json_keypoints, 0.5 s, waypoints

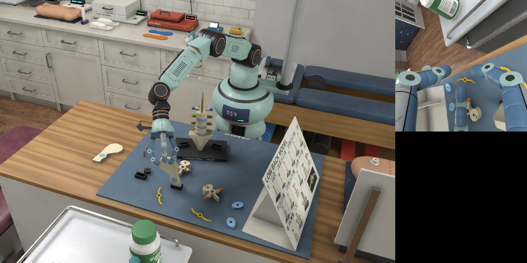R 811 -91 209, 68 37 -63, -56 -30 -77, 34, tips 0 -25 147, 22 13 146, -21 12 147. Base. Camera 1755 341 1054, -78 -26 -57, -33 94 3
{"arm": {"points": [729.8, -135.6, 285.5, 826.1, -82.9, 230.1, 796.2, -99.2, 188.6], "thumb": [0.0, -25.0, 146.7], "index": [21.6, 12.7, 146.4], "middle": [-21.1, 12.2, 146.6]}, "base": [0.0, 0.0, 0.000]}

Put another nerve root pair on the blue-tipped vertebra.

{"arm": {"points": [729.8, -135.4, 285.5, 826.1, -82.6, 230.2, 796.0, -99.2, 188.4], "thumb": [0.0, -25.2, 146.7], "index": [22.4, 12.5, 146.7], "middle": [-21.4, 12.3, 146.7]}, "base": [0.2, 36.5, -0.006]}
